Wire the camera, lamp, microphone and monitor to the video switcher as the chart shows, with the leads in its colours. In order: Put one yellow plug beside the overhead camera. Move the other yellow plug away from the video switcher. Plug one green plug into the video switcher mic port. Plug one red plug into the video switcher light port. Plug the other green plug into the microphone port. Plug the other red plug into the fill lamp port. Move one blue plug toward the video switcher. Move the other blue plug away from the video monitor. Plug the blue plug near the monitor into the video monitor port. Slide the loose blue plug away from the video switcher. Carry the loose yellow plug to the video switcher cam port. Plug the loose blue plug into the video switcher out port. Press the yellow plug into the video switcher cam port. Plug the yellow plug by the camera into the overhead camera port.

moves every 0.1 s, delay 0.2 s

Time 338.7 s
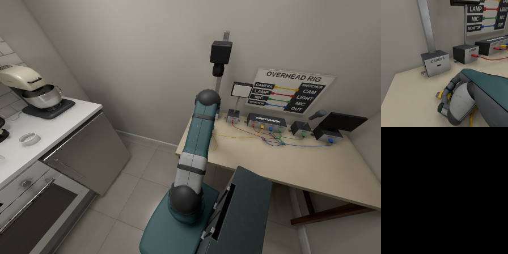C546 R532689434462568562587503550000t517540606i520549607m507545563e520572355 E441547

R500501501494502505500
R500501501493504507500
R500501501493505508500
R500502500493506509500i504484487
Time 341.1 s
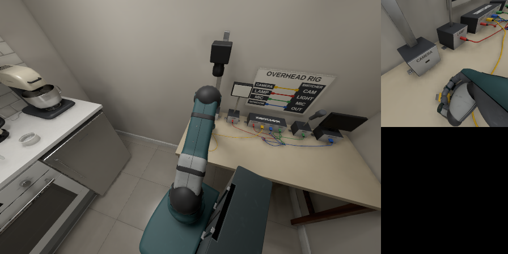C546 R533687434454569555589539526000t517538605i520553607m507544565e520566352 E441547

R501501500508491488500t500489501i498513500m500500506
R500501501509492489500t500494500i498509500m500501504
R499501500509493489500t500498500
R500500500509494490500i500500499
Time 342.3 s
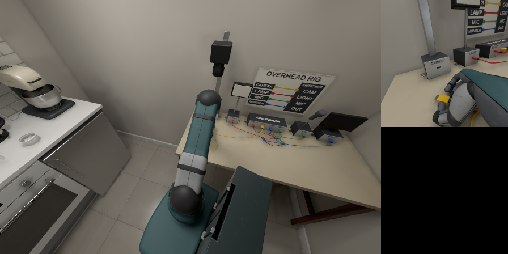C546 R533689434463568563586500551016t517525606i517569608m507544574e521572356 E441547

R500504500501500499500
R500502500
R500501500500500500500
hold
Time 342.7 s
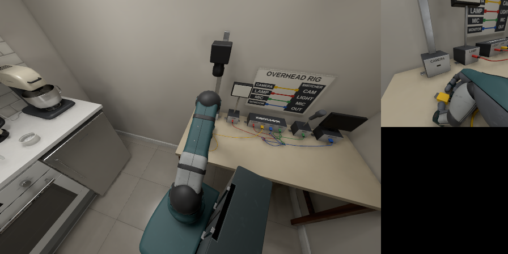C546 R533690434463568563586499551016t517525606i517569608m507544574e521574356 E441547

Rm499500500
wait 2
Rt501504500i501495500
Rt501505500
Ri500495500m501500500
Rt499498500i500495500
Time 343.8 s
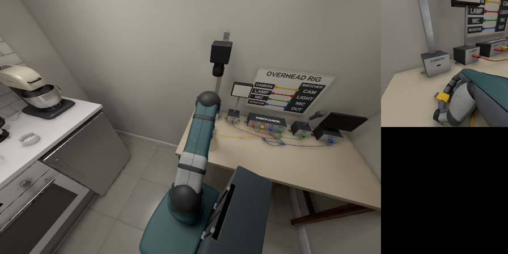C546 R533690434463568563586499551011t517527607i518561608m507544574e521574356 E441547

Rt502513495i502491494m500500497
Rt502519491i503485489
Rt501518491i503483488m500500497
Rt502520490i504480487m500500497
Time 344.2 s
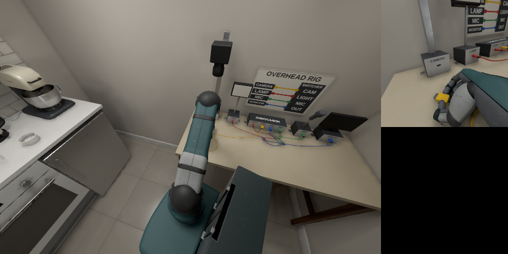C546 R533690434463568563586499551008t518529607i519560608m507544572e521574356 E441547

Rm500500497
Rm500500497
Rm500500497
R500497499
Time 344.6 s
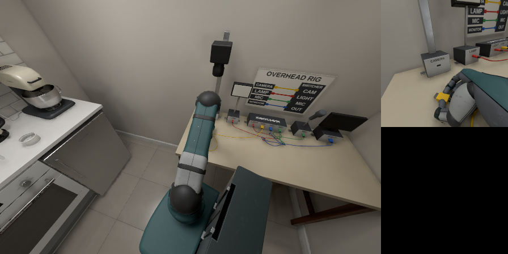C546 R533690435463568563586499551007t518530607i518560609m507544568e521574357 E441547

R500486496m500500497
R502475493500501500500
R508470487500502500500m500500497
R517471482500504500500
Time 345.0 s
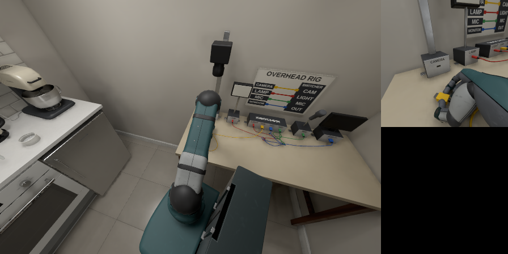C546 R533686433463568563586499550007t518530607i518560609m507544565e521569353 E441547

R528478477500507500500
R535484474500508500500
R539488472500509500500
R540489472500510500500
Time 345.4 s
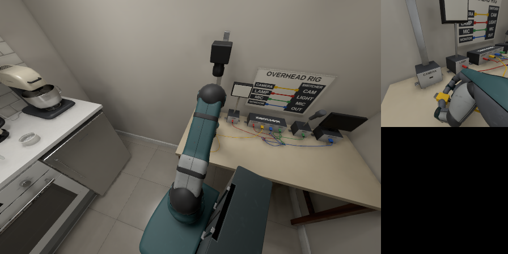C546 R543676425468568566590499544007t518530607i518560609m507544563e524560345 E441547

R541490471500510500500
R541490471500510500500
R541490471500510500500
R539491472499510500500
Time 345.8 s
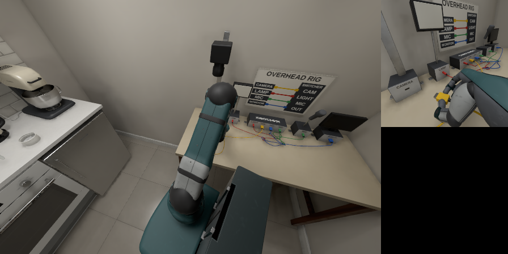C546 R560671413478568570595499530007t518530607i518560609m507544563e531555337 E441547

R534491476500508500500
R525494481500506499500
R514497490
R505499497500501500500
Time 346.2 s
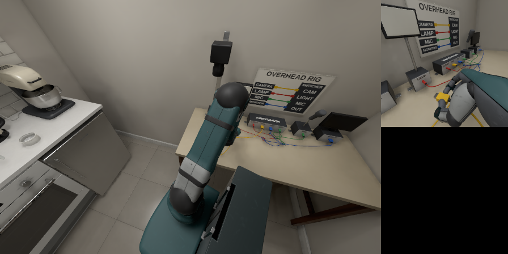C546 R576667402488568572599499517007t518530607i518560609m507544563e535552330 E441547

hold
R501500499
hold
hold
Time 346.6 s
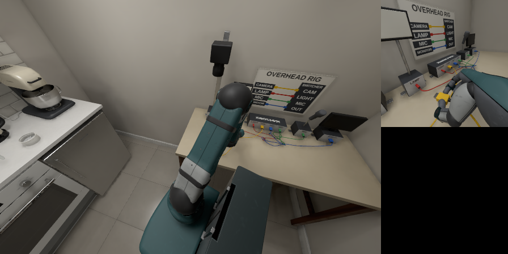C546 R578666402489568573599499516007t518530607i518560609m507544563e535552330 E441547

B502500505
B506500516
B512500531
R498500501 B518501546
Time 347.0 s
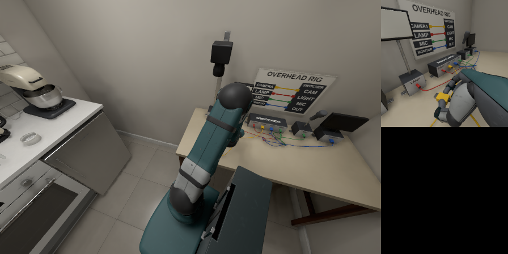C546 R578666402489568573599499516007t518530607i518560609m507544563e535552330 E441547

B522501558
B525501565
R500500500 B528502570
B529502573
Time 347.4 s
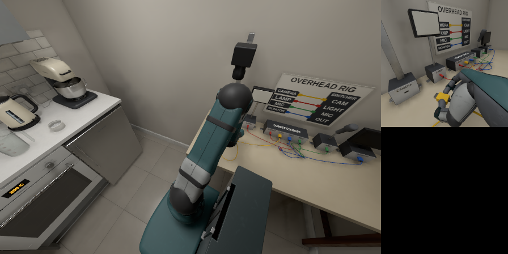C546 R578667402489568573599499516007t518530607i518560609m507544563e535552330 E441547

B528502571
R500499499 B526502566
B523501559
Rt501519489i505479485m500501499 B519501548
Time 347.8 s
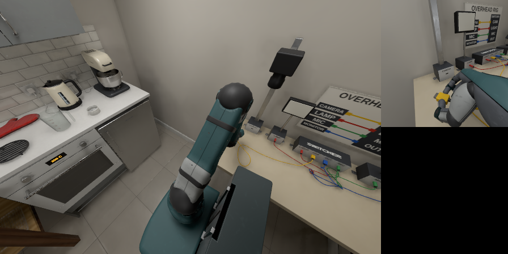C546 R578667402489568573599499516007t518530607i518560609m507544563e535552330 E441547

B514501537
R501500499 B509500523
B504500507
R501500499 B506500495
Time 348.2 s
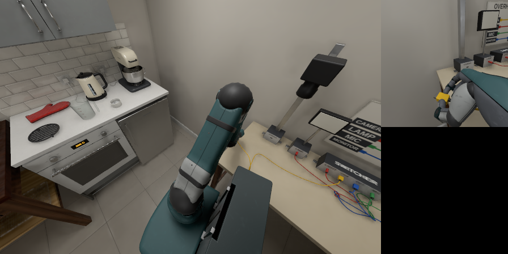C546 R578666401489568572599499516008t517530607i518560609m507545562e536552330 E441547

R501500500 B512500484
B521500474
R499500501 B529499464
B537499454
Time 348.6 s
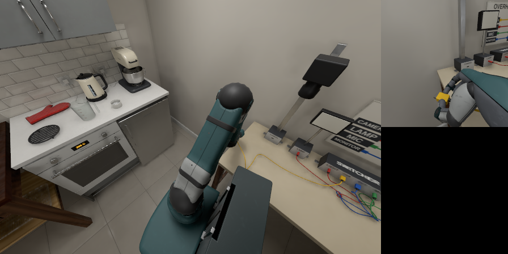C546 R578666402489568573599499516008t517530607i518560609m507545562e535552330 E441547

R500500500 B544498447
R500500500500500500500 B550497439
B555497433
B559496429
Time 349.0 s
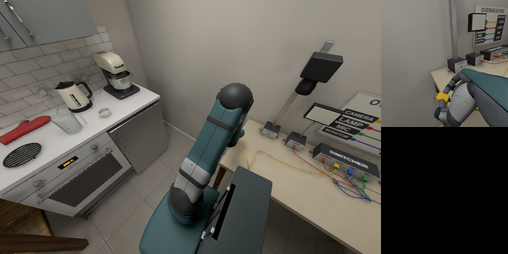C546 R578666402489568573599499515008t517530607i518560609m507545562e535552330 E441547

R500500500 B563496424
B566495422
B568495420
R501500500 B568495419
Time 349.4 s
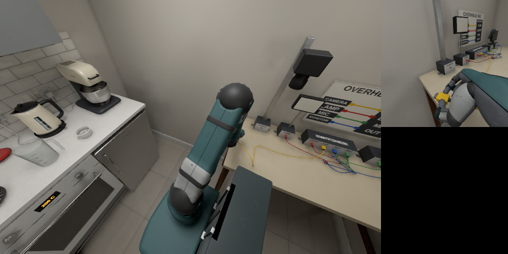C546 R578666401489568573599499515008t517530607i518560609m507545562e536552330 E441547

B568495419
B566495421
B564495424
B560496429
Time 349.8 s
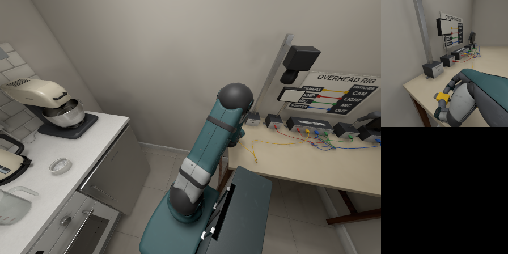C546 R578666401489568573599499515008t517530607i518560609m507545562e536552330 E441547

B555496435
B550496440
R500500500 B545497448
B538498458
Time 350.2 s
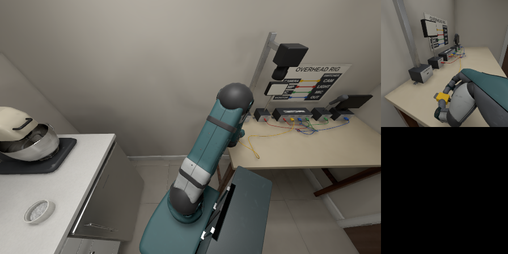C546 R579666401489568573599499515008t517530607i518560609m507545562e537552329 E441547

B530498466
B522499474
R501500500 B514499484
hold
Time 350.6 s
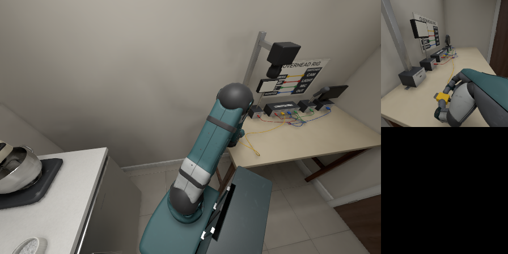C546 R578666401489568573599499515008t517530607i518560609m507545562e536552330 E441547

R500500500
hold
hold
hold
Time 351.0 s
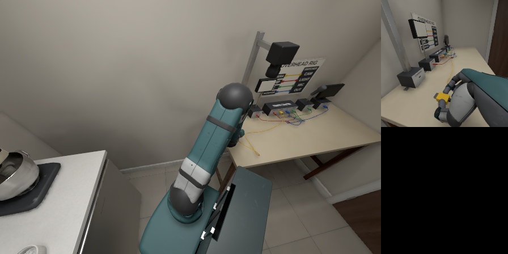C546 R578666402489568573599499516008t517530607i518560609m507545562e535552330 E441547

R509504512t500518490 B500500500
R519508525499499500500
R525512536
R529513541499499500500
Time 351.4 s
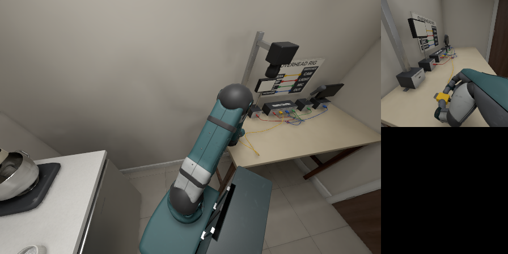C546 R582668407489568572599499516008t517530607i518560609m507545562e537555333 E441547

R532514542498499500500
R533514542
R532514542499499500500
R531514541499499499500
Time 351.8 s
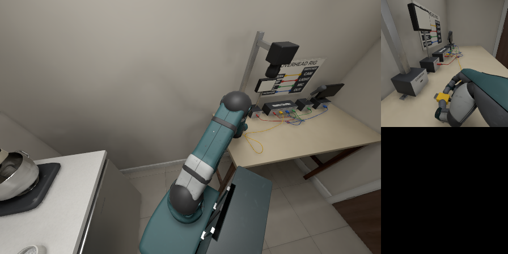C546 R594674425487570570598500518008t516530607i518561609m507545562e543567341 E441547

R525511534499499499500
R517508526
R510505519500499500500
R505504515
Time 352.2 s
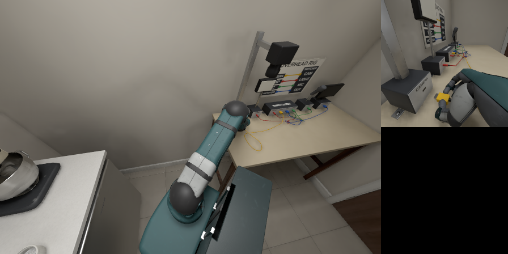C546 R603680441487571569598500519008t516530607i518561609m507545562e547581347 E441547

R502504514500499500500
R500504513
R500503508
hold
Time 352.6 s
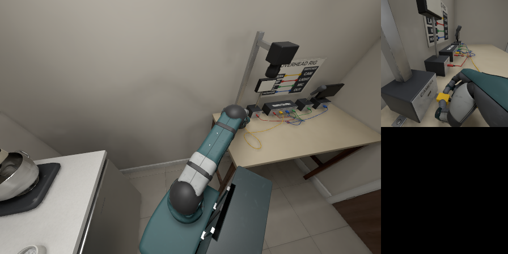C546 R604682447485571568598500521008t516530607i518561609m507545562e547586350 E441547

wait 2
R500499500500500499500
hold
R500500499500500500500
hold
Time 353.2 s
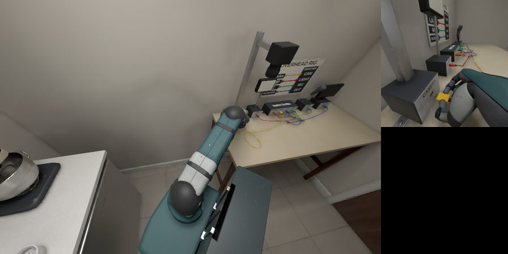C546 R605682448485571569598500521008t516530607i518561609m507545562e547587350 E441547

R500500501
R500498505
R500498508500499500500
R501500507
R502502504
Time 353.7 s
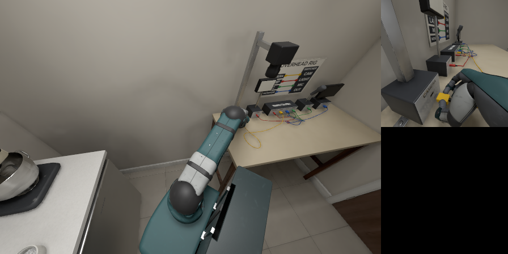C546 R605681450485571568598500521008t516530607i518561609m507545562e547588351 E441547

R501502502
hold
R499500502
R499499502
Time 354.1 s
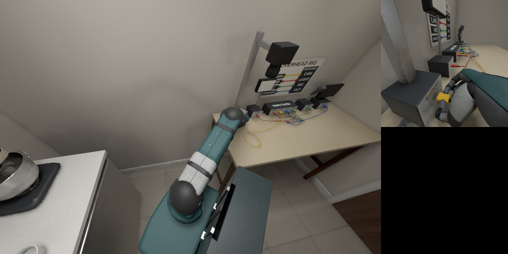C546 R605682451485571568598500522008t516530607i518561609m507545562e547589352 E441547

R500500503
R500502503
R500501503
R499500502
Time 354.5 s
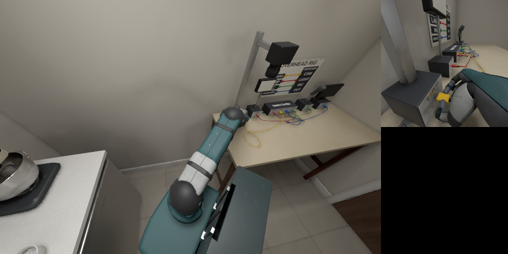C546 R605682452485571568598500522008t515530607i518561609m507545562e547589352 E441547

R499500503
hold
hold
R499501503t504518491
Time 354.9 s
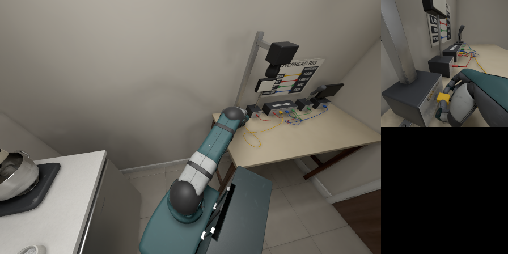C546 R605681452485571569598500522007t515531607i518561609m507545562e547589352 E441547

hold
hold
hold
R498501504
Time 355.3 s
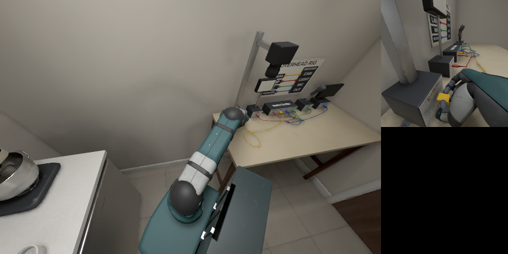C546 R605682452485571569598500522008t515530607i518561609m507545562e547589352 E441547

R498501505500499500500
R497501506
R496501507
R495501509
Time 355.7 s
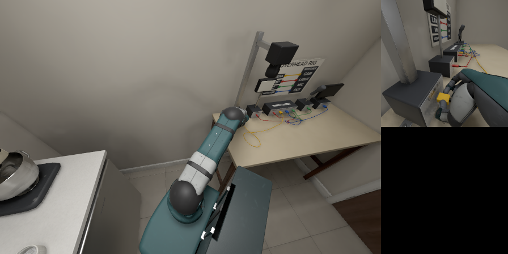C546 R604682452484571569598500522008t515531607i518561609m507545562e547590352 E441547

R496500509500499499500
R496499509
R496500508500499500500
hold
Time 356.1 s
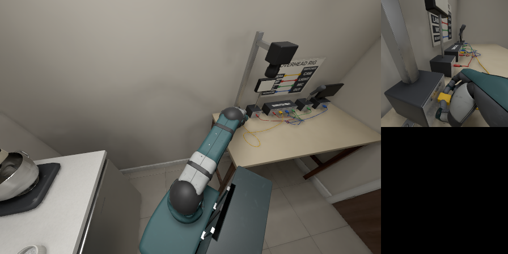C546 R604682454484571568597500523008t515531607i518561609m507545562e547591353 E441547

Rt505519489i505479487
R498500505
R498500503
R499501502
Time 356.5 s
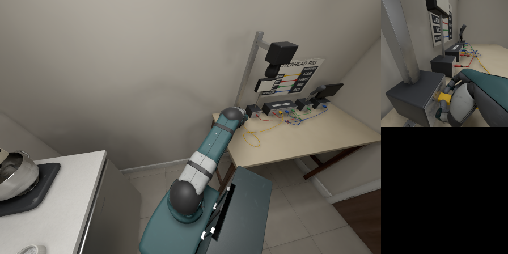C546 R604682454484571568597500523008t515531607i518561609m507545562e546591353 E441547

R500501501500500500500
R500500501
hold
hold
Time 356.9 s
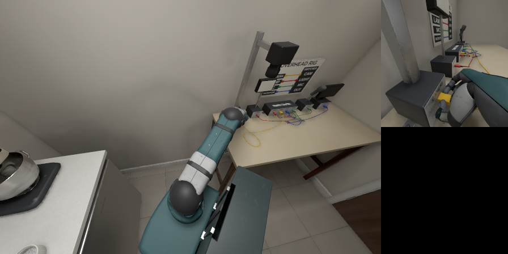C546 R604682454484571569597500522008t515531607i518561609m507545562e547591352 E441547

R500500500500500500500 B500500500
hold
hold
hold
R500500500
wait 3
Rt502514493i503484491
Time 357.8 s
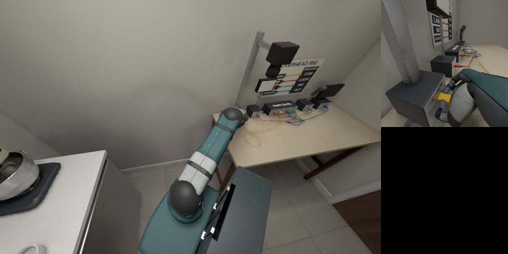C546 R604682453484571569597500522008t515531607i518561609m507545562e547590352 E441547

Rt501504498i501495498
R500499501t499499500i499501500
R500499502t499496501i497504500
Rt499494501i498507499m500500501
Rt498487499i497515498m500499505
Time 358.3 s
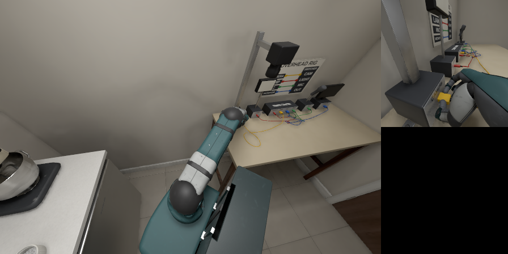C546 R604682453484571569597500522010t515529607i518562609m507545562e547591352 E441547

Rt500490500i498511499m500499506
Rt501496499i499505499m500500506
Rt502501499m500500506
Rm500500505
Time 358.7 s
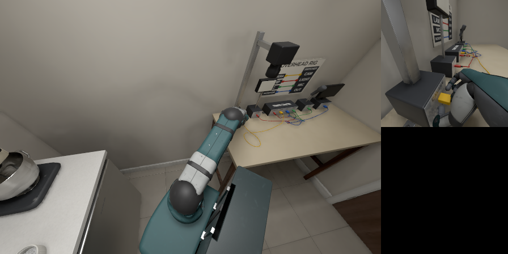C546 R604682454484571569597500522027t515518607i516575608m507544568e547591352 E441547

R500497498m500499504
R501490494m499500502
R501483490500501500500m499500502
R500479486m500500501
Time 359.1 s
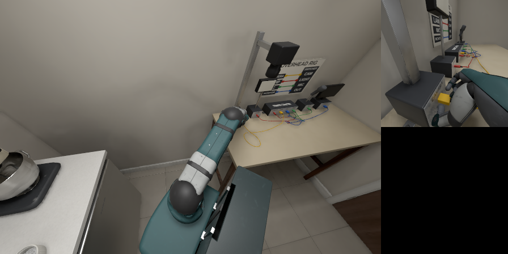C546 R605680452485571569598500522024t516520606i516574608m506544573e547589351 E441547

R499478482500501500500
R496477473500502500500
R492475466499502500500
R489474461499502500500
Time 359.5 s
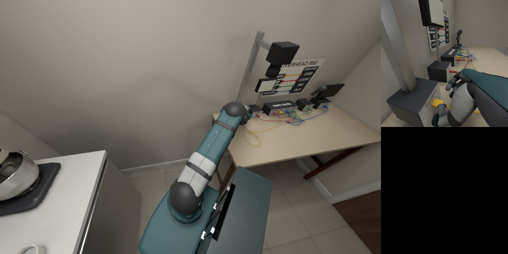C546 R604671444486571569598500520024t516520606i516574608m506544574e545577346 E441547

R487475459500502500500
R487475458500503500500
R488476460499503501500
R489479466499502501500
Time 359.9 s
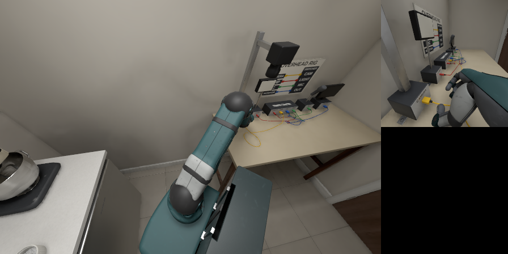C546 R600659426489571570599499516024t516520606i516574608m506544574e541560336 E441547

R491484473499502500500
R495492486
R498498496
hold
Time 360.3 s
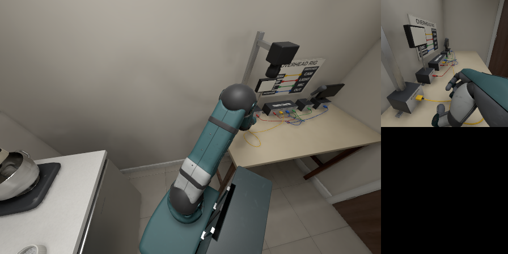C546 R597653415491571570599500513024t516520606i516574608m506544574e537551328 E441547

R500500501500500500500
hold
hold
hold
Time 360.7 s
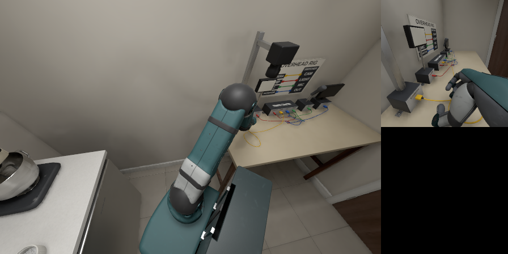C546 R597653415491571569599500513024t516520606i516574608m506544574e537551328 E441547

hold
hold
hold
hold
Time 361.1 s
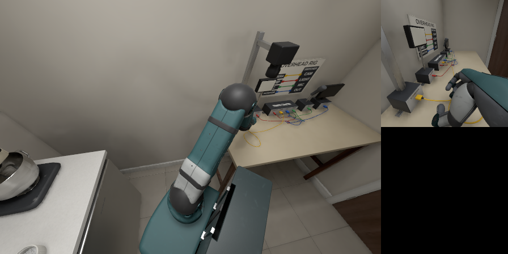C546 R597653415491571569599500513024t516520606i516574608m506544574e537551328 E441547

hold
